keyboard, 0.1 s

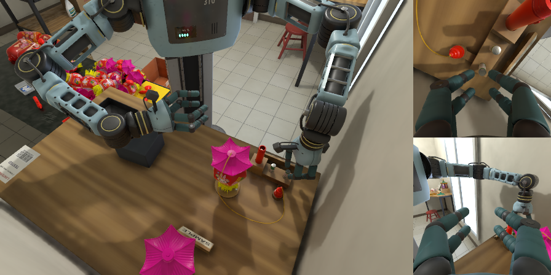R -25 434 456, 92 0 39, 39 0 -92, 42, tips 19 -29 131, 19 29 131, -19 29 131, -19 -29 131. L 256 597 358, 0 100 1, -2 -1 100, 22, tips 19 18 131, 19 -20 131, -19 -20 131, -19 20 131. Base. Camera 1465, -1 78 63, 100 1 0

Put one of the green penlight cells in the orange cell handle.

L> f3 x10 thumb 0 -2 0 index 0 1 0 middle 0 1 0 ring 0 -1 0
